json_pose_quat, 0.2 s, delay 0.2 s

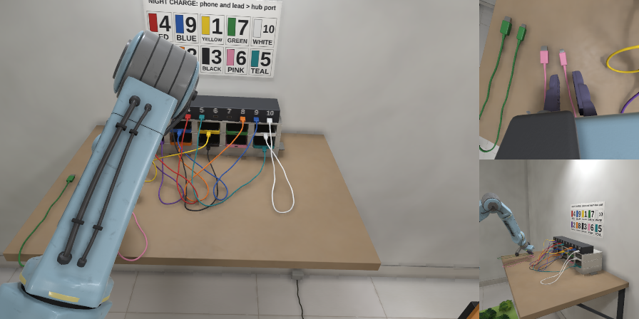R 557 303 49, 35 49 -80, 81 -58 0, 19. Camera 15 -242 609, 78 27 -56, 36 -93 5
{"arm": {"position": [0.557, 0.303, 0.049], "rotation": [0.145, -0.843, -0.433, -0.285], "gripper": 0.019}}

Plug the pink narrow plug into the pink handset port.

{"arm": {"position": [0.572, 0.325, 0.014], "rotation": [0.145, -0.843, -0.433, -0.286]}}
